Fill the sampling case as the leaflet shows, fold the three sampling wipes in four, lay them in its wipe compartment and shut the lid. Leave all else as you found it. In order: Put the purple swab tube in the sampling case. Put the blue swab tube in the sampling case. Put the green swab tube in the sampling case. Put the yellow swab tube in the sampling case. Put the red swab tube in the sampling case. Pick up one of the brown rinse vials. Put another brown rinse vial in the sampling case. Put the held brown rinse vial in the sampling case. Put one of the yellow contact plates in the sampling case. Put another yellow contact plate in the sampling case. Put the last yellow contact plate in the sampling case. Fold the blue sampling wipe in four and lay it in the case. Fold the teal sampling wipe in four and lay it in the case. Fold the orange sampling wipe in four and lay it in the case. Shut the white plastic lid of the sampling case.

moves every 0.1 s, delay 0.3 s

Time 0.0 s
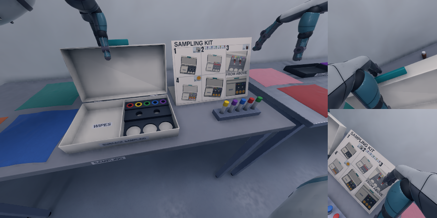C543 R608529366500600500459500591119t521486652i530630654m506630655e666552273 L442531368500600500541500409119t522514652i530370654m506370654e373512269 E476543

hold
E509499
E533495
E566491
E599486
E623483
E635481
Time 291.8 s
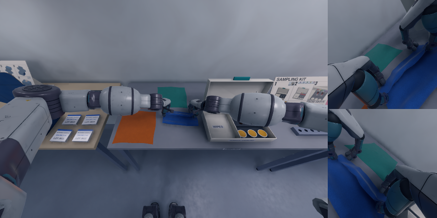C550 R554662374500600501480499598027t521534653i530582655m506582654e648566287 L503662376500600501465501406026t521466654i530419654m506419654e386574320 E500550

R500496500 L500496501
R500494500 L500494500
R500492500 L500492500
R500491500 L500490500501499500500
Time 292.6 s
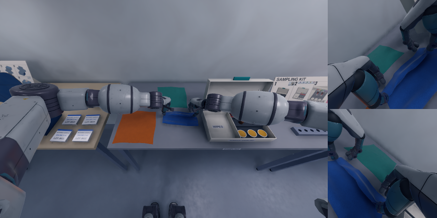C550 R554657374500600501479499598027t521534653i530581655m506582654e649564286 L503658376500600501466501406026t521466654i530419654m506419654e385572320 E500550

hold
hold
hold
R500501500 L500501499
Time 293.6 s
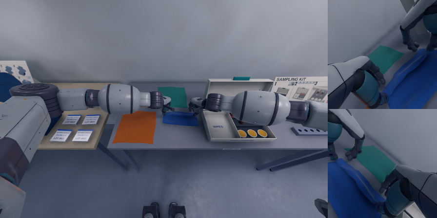C550 R554657373500600503480497598027t521534653i530581655m506582654e650565285 L503658375500600502468502405026t521466654i530419654m506419654e386574320 E500550

R500503498501500500500 L502503497501498500500
R500502499 L501501499
hold
hold
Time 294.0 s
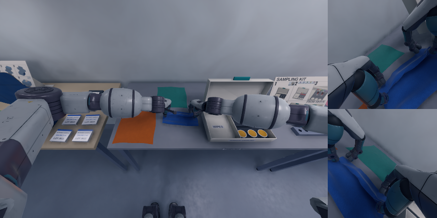C550 R554660372499600505479495598027t521534653i530581655m506582654e650566283 L504660373501600504473505404026t521466654i530419654m506419654e387577320 E500550

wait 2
R500501500 L500501500
hold
R500501500 L500502500
R500501500
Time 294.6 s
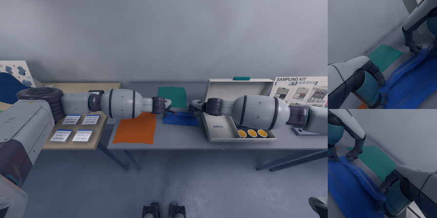C550 R553660372499600505479495598027t521534653i530581655m506582654e650566284 L504660373501600505474505404026t521466654i530419654m506419654e387577320 E500550

R500502500 L500501500
L500501500
R500501500 L500502500
R500501500
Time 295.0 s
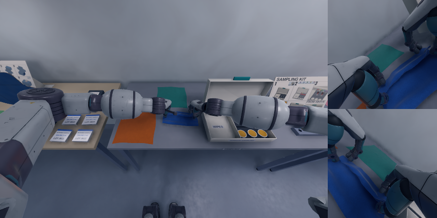C550 R554661372499600505479495598027t521534653i530581655m506582654e650567284 L504661373501600505474505404026t521466654i530419654m506419654e387577320 E500550

hold
hold
Rt500498500i500502500m500502500 Lt500501500i500499500m500499500
R499501500t500495500i500505500m500505500 L500501500t500504500i500495500m500495500
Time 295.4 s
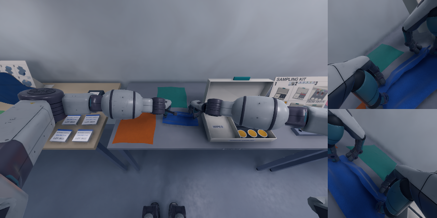C550 R554661372499600505479495598027t521534653i530582655m506582654e650567284 L504661373501600505474505404027t521466653i530419654m506419654e387578319 E500550

Rt500491500i500509500m500509500 Lt500508500i500492500m500492500
R500502500t500489500i500511500m500511500 L500501500t500510500i500490500m500490500
Rt500488500i500511500m500511500 L500501500t500511500i500489500m500489500
R500501500t500488500i500511500m500511500 L500502500t500512500i500489500m500489500
R500501500t500488500i500511500m500511500 L500502500t500512500i500489500m500489500
R500502500t500488500i500511500m500511500 Lt500512500i500489500m500489500
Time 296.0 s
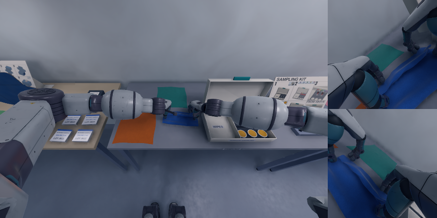C550 R553662372499600505479495598050t521523653i530593655m506594654e650567284 L504662373501600505474505404047t521475654i530408655m506408655e387578319 E500550

Rt500487500i500510500m500510500 L500501500t500512500i500489500m500489500
Rt500489500 L500502500t500510500
Rt500491499 Lt500508499
hold
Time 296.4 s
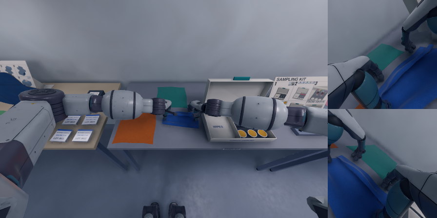C550 R553662372499600505479495598077t521510653i530607655m506607654e650567284 L504662373501600505474505404075t521489654i530394655m506394655e387578319 E500550

Lt500504499
hold
Rt499500500 Lt500501500
Rt499501500
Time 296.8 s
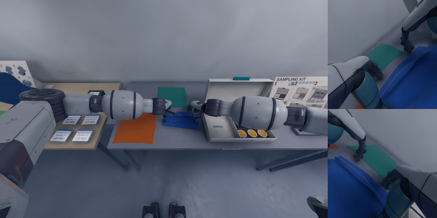C550 R553662372499600505479495598088t522502653i530610655m506610654e650567284 L505663373501600505474505404086t522497653i530390655m506390655e387578319 E500550

Rt499502501 Lt499499500
hold
R501502501t499502501 Lt499498500
R501502501t498503500
L500502501
Rt498504500 Lt498498501
R501501501 Lt498497501
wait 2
Rt498502500 L500500501500500500500t499499500i500501500m500501500
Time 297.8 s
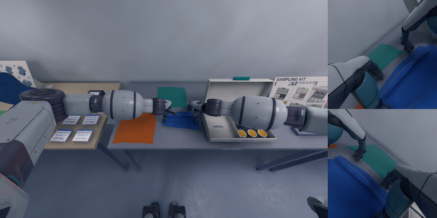C550 R553662372499600505479495598084t522505653i530610655m506610654e650567284 L505663373501600504474504404085t521496653i530390655m506390655e387578320 E500550

L499500501t500497500i500505500m500505500
L499498501t500494500i500508500m500508500
L500495500t500491500i500510500m500510500
L500493500501500500500t500490500i500511500m500511500
Rt500501500 L500492500t500490500i500511500m500511500
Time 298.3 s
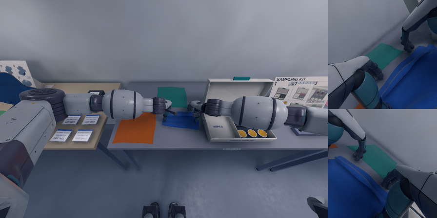C550 R553662372499600505479495598084t521506653i530610655m506610654e650567284 L504662373501600504474504403080t522494654i530393655m506393655e387578320 E500550

L499494497499499500500t500491500i500511500m500511500
L498496495497498501500t500491500i500505500m500505500
Rt501501500 L498499494496498501500t500490500i500505500m500505500
L498499494496498501500t500495499i500505499m500503499
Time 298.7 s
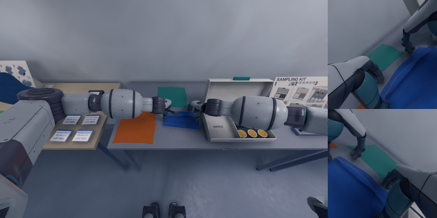C550 R553662372499600505479495598083t520506653i530610655m506610654e650567284 L504660373501600504474504403056t522482654i530406655m506406655e386577319 E500550

L498500494496498501500t500501500i500501500m500502500
Rt501500500 L498500496496498501500t500499500i500501500m500501500
L498501497t500495499i500501500m500501500
L499500498t501485497i500508498m500504499
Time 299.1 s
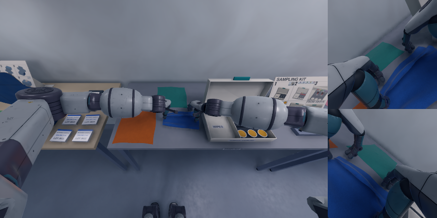C550 R553662372500600505479495598083t521506653i530610655m506610654e650567284 L503659370500600499477499403039t522473653i530414654m506412654e386576320 E500550

Lt500499500i500499500m500501500
Rt501500500 Lm500499501
Li500495501
Lm500499500
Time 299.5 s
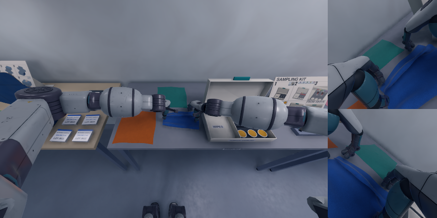C550 R554662372500600505479495598083t521506653i530610655m506610654e650567284 L502659369499600496479496402029t522466652i530417653m506415654e386576320 E500550

Rt502500500
hold
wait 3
L500501500
L500502500499500500500e502497502
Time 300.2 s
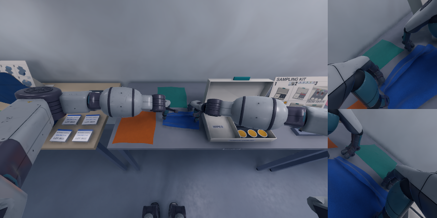C550 R554662372500600505479495598084t522506653i530610655m506610654e650567284 L502659369499600496479496402038t522472653i530413654m506413654e386576320 E500550

L500503500
L500503501
Rt500499500 L500504500
Rt500500501 L500504500
Rt499500500 L500505500
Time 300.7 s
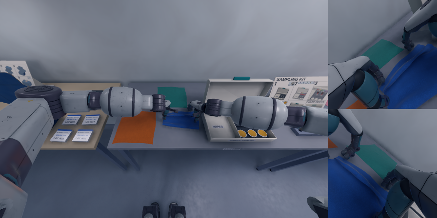C550 R554662372500600505479495598084t522506653i530610655m506610654e650567284 L502660369499600495479495402038t522472653i530413654m506413654e387575320 E500550

L501504500499499501500
L501502500
L500501500500500500500
L500501500
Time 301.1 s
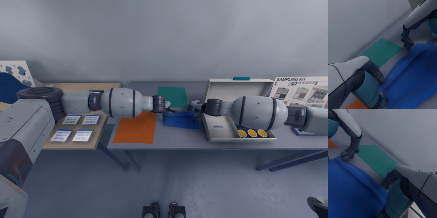C550 R554662372500600505479495598084t521506653i530610655m506610654e650567284 L503662368499600494479494402038t522472653i530413654m506413654e388577320 E500550

hold
hold
Rt501500500
hold
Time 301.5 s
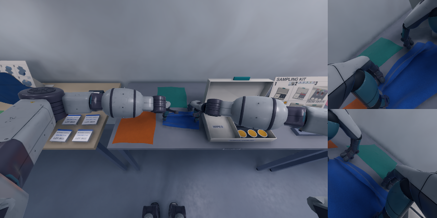C550 R553662372500600505479495598084t521506653i530610655m506610654e650567284 L503662368499600494479494402038t522472653i530413654m506413654e388577320 E500550

L500501500
L500502500
L500503500
L500503500
hold
L500503500m500499500
hold
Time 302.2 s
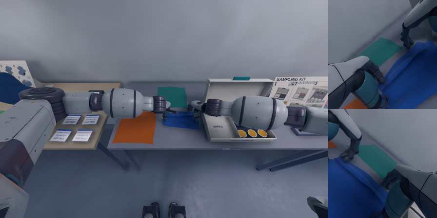C550 R554662372500600505479495598084t521506653i530610655m506610654e650567284 L503663368499600495479494402038t522472653i530413654m506413654e388577320 E500550

Li500500501
Rt500500501 Lm500499501
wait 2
Li500499500
Lm500499500
Li501498500
Rt500499499 Lt500501500i501497500m500497500
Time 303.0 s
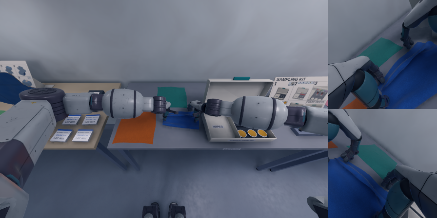C550 R553662372500600505479495598083t521506654i530610655m506610654e650567284 L503663369499600495479495402038t522472653i530413655m506413654e388578320 E500550

L499502499t500504500i501493500m500493500
Lt500508500i500488500m500489500
Lt500510500i500484500m500485500
L500502501t500512500i500482500m500483500
Lt500512500i500481499m500482500
Lt500512500i500481499m501482499
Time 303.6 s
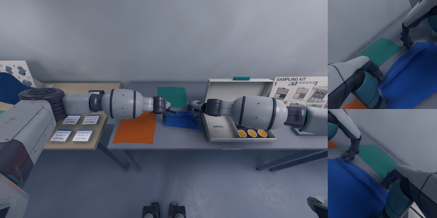C550 R553662372500600505479495598084t521506653i530610655m506610654e650567284 L503663368499600495479495402054t521478653i530404654m506403654e387578320 E500550

Lt500513500i500482498m501482499
L500502500t500515499i500494500m501482498
Lt500511500i500501501m500486499
L500502500t500506500
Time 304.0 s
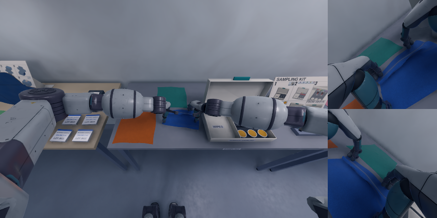C550 R553662372500600505479495598084t521506653i530610655m506610654e650567284 L503663368499600495479495402091t521492653i530380653m506382653e388578320 E500550

Li500503501m499498501
Lt500498500i500504501m499500502
L500503500t500491501i500508501m499507502
Lt500483501i499512501m500511502
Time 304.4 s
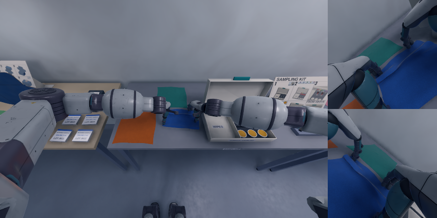C550 R553662372500600505479495598084t521505653i530610655m506610654e650567284 L503663368499600495479495402108t521503653i530380654m506369652e388578320 E500550

Lt501479501i499514501m500513502
L499503499t500507499i500496500m500509501
Rt501500501 Li501490499m500506500
Li501487499m500504500
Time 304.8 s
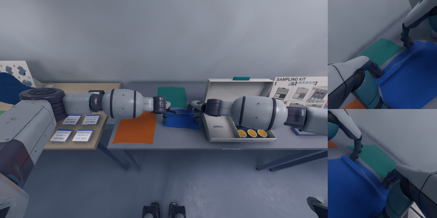C550 R553662372500600505479495598084t521506653i530610655m506610654e650567284 L503663369499600496479496402084t522488654i529390655m506377654e388578320 E500550

Li500496499
L500502500
Li500502500
hold
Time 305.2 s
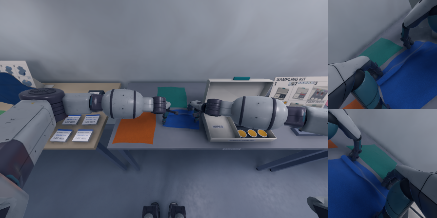C550 R553662372500600505479495598084t521506654i530610655m506610654e650567284 L503663369499600496479496402100t521502653i530381654m506383654e387578320 E500550

Lm500501501
Rt500500499
Lt500501500i500499500m500500501
Lt500505500i500496500m500496501
Lt500508500i500493500m500491501
Lt500510499i500491499m500485500
Li500493499m500484500
L500503500m500487499
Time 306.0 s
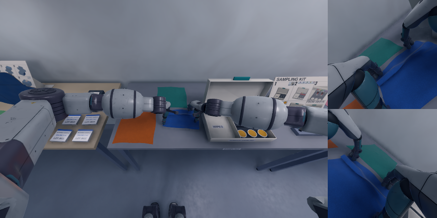C550 R554662372500600505479495598084t521506653i530610655m506610654e650567284 L503662369499600496479495402104t521505653i530379654m506382655e388578320 E500550

L500502500
hold
Lm500501500
Rt500500501 L500502500m500503500
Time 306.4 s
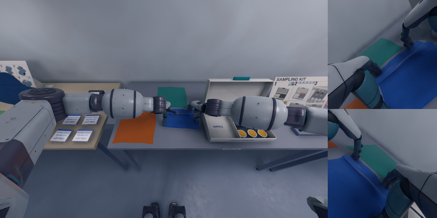C550 R554662372500600505479495598084t521506653i530610655m506610654e650567284 L503662369499600496479495402119t521513652i530370653m506364654e388578320 E500550

Lm500504500
L500503500m500505501
Lm500505501
Lm500506501
Lm500506501
Lm500506501
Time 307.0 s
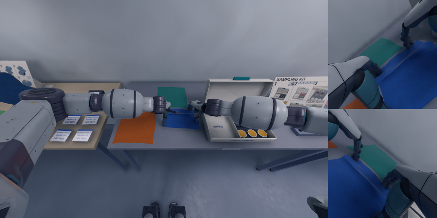C550 R553662372500600505479495598084t521506654i530610655m506610654e650567284 L503663369499600496479495402119t521514652i530370653m506366654e388578320 E500550

hold
Rt500500499 Lm501505501
hold
Lm501504502
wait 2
Lm500502501
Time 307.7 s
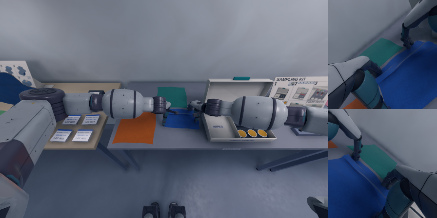C550 R554662372500600505479495598084t521506653i530610655m506610654e650567284 L503663369499600496479496402119t521513652i530370653m506371655e388578320 E500550

L499503499
hold
Rt500501501 L500502500
L500503500m499502500
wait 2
Lm500501500
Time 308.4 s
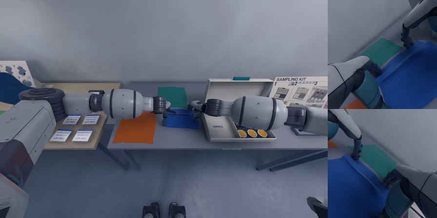C550 R553662372500600505479495598084t521506653i530610655m506610654e650567284 L503662369499600496479496402119t521513652i530370653m506371655e388578320 E500550

hold
hold
hold
hold
Lm500501500
Rt500500499
hold
Lm500500501
hold
hold
hold
Rt500500501
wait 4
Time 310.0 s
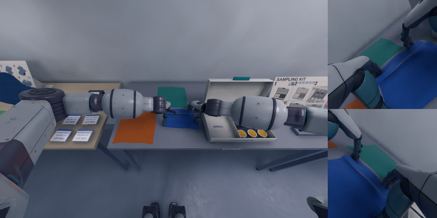C550 R553662372500600505479495598084t521505653i530610655m506610654e650567284 L503662369499600496479496402119t521513652i530370653m506370655e388578320 E500550

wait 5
Lm499500500
Rt500500499
hold
hold
L499502500m500500501
hold
hold
Rt500501501
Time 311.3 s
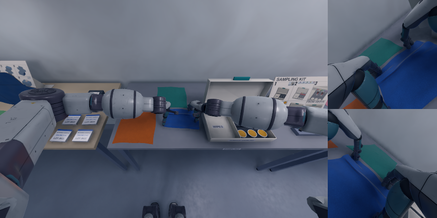C550 R553662372500600505479495598084t521506653i530610655m506610654e650567284 L503662369499600496479495402119t521513652i530370653m505370655e387578320 E500550

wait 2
L500502500
R500501500 L500501500m501500500
L500500500
R500500501 L500498500
R500499500 L500497500m500500499
R500498500 L500496501
R500497500 L500496500
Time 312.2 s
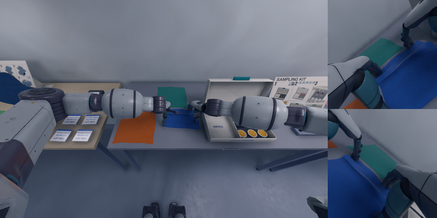C550 R553662372500600505479495598084t521506653i530610655m506610654e650567284 L503662368499600495479495402119t521513652i530370653m506369655e387577320 E500550

R499497500t500499500 L500496500
R499497500 L500496500
R500497500 L500496500
R500497500 L500496501
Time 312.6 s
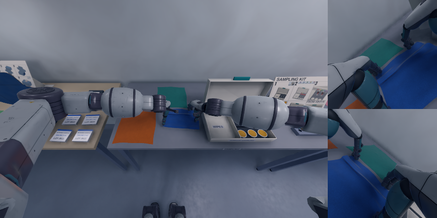C550 R553661372499600505479495598083t521506654i530610655m506610654e650567284 L503660368499600495479494402119t521513652i530370653m506369654e387576320 E500550

R500497500 L501496502500501500500t500493501i500507501m500504500
R500497500 L501497502501502500500t500490501i500510501m500508500
R501497500 L501498503t500487501i500512501m500511501
R501497500 L501499503501501499500t500489500i500511500m500511500
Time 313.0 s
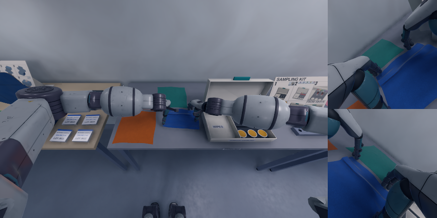C550 R553659372499600505479495598084t521506654i530610655m506610654e650566283 L503658369499600495479494402119t521512652i530372654m506370654e387575320 E500550

R500497501t500502500i500497500m500497500 L502499504501502499500t500489500i500511500m500511500
R500498501t500505500i500494500m500493500 L501501504501502500500t500489500i500511500m500511500
R501498502499501500500t500509500i500491500m500490500 L501501504501502500500t500489500i500511500m500511500
R501498503t500510500i500490500m500489500 L502500504501502500500t500488500i500511500m500511500
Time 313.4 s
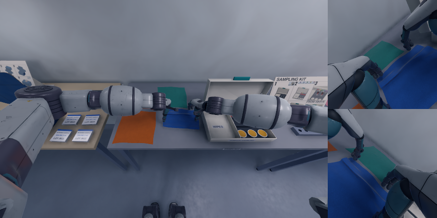C550 R553657372499600505479495598083t521506654i530609655m506610654e651566283 L503657370499600496476496403091t521497653i530387655m506384654e387575320 E500550

R501498503499500500500t500510500i500489500m500489500 L502499504501502499500t500489500i500511500m500511500
R501499503t500510500i500489500m500489500 L502500503501502499500t500490500i500511500m500512500
R501499503499500500500t500509500i500488500m500489500 L501501503501502500500t500491500i500511500m500512500
R500500503498500500500t500509500i500488500m500489500 L501500504500502500500t500492500i500511500m500512500e501496502
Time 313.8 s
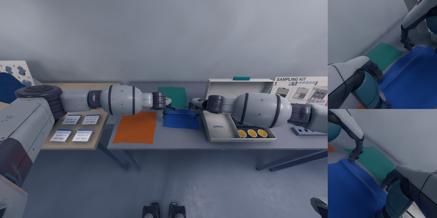C550 R554657373499600504479496598061t521516654i530598655m506597654e650565284 L504657372499600498473498404064t521483653i530401655m506397654e387575320 E500550

R501500504t500510500i500489500m500489500 L501500505500502500500t500491500i500511500m499511500e501495502
R501500504t500511500i500494500m500494500 L501500505t500491500i500511500m499511500
R501501504t500511500i500494500m500495500 L501501504501501499500t500490500i500506500m500511500
R500501503t500502499i500497499m500499500 L501500504t500491500i500505500m500505500
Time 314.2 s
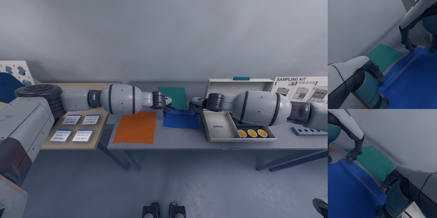C550 R554656374499600502479498598036t522527654i530583655m506583654e650564285 L505657374499600498470498405039t521473653i530415655m506412654e387574321 E500550

R500500503t501509497i500490498m500494499 L500501504t500496500m500504500
R500500503t500502500i500499500m500498500 L500500504t500497500
R501501503499500500500t500505499i500498499 L501501504t500497499i500503499m500503500
R501501503t501512497i500494498m500497499 L501501505t500499500i500500499m500501500
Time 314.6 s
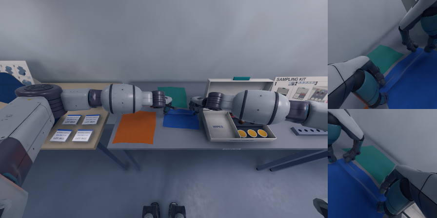C550 R554656376499600502479498598022t522536653i530577654m506579654e649564286 L505657376500600499469499405021t522463653i530422655m506421654e388574321 E500550

R500500504t499499500i500502500m500501500 L501501505t500499500i500499500
R500501504t500501500i500500501m500499500 L500501504
R501501503t499493502i500506502m500502501 L500501504
R501501503 L501501504
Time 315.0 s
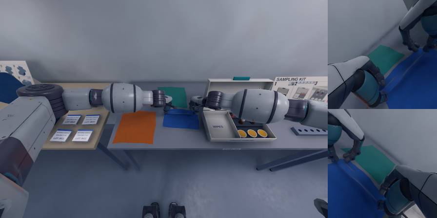C550 R555657377499600501479499598008t523545651i530571653m506575654e649564287 L505658378500600499470499405018t522461653i530423654m506423654e388574322 E500550

R500500503 L501500504i500501500
R500500502t500499501 L501500504
R500501502 L501501504
R500501502 L501501504
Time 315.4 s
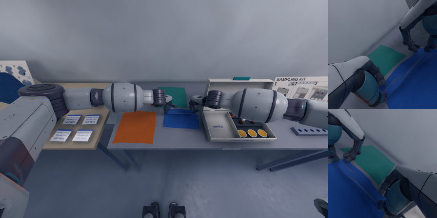C550 R555657379499600501479499598018t521539653i530577655m506577654e648565287 L505658380500600499469499405018t522461653i530422655m506423654e389574322 E500550

hold
L500500502
hold
hold
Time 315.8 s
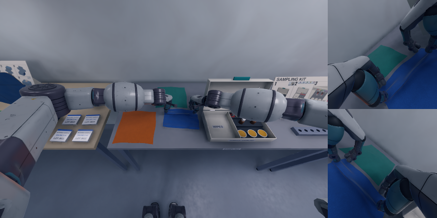C550 R555657379499600501479499598018t521539653i530577655m506577654e648565287 L506658381500600499469499405017t522461653i530423655m506423654e390575322 E500550

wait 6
R500501501 L500501500
R501503501 L500502501
R502505501 L499504501501501500500
R503507501 L498506502e500500501
R502507501e499500502 L499507501
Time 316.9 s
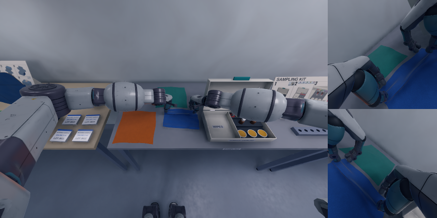C550 R555657380499600501479499598018t521539653i530577655m506577654e648565288 L506659382500600499469499405017t522461653i530423655m506423654e390575322 E500550

R501507500 L500507501
R500505501 L500505501501500500500
R500505499 L499504500
hold
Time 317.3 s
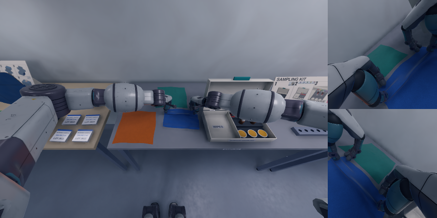C550 R556660380499600501480499598018t521539653i530577655m506577654e648565288 L505661382500600500469500405017t522461653i530423655m506423654e390575322 E500550

hold
hold
hold
R500501500 L500501500
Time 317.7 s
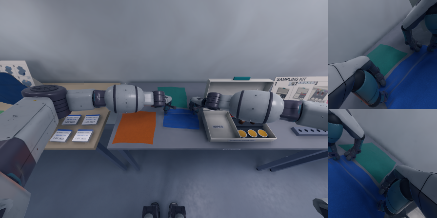C550 R556661380499600501479499598018t521539653i530577655m506577654e648566288 L505662382500600501469501405017t522461653i530423655m506423654e390576322 E500550

R500502500 L500502500
R500503500 L500503500
R500504500 L500504500
R500504500 L500504500
hold
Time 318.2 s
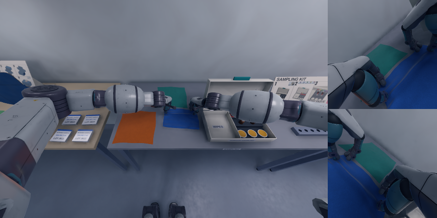C550 R556662380499600501479499598018t521539653i530577655m506577654e647566288 L505663382500600501469501405017t522461653i530423655m506423654e390576322 E500550

R501504501 Lt500501500
hold
hold
hold
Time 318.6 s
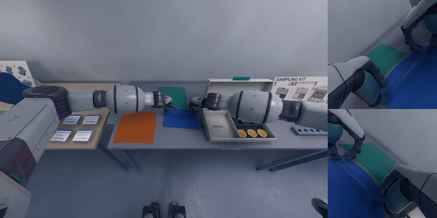C550 R556662380499600501479499598018t521539653i530577655m506577654e647566289 L505663383500600501469501405017t521460653i530423655m506423654e390577322 E500550

Rt500504500i500497500m500497500 Lt500498500i500503500m500503500
R501503501t500505500i500495500m500495500 L500503501t500496500i500505500m500505500
hold
Rt501506500i500495500m500495500 L500502501t500496500i500505500m500505500
R501502502t501507500i500495500m500495500 Lt500497500i500505500m500505500
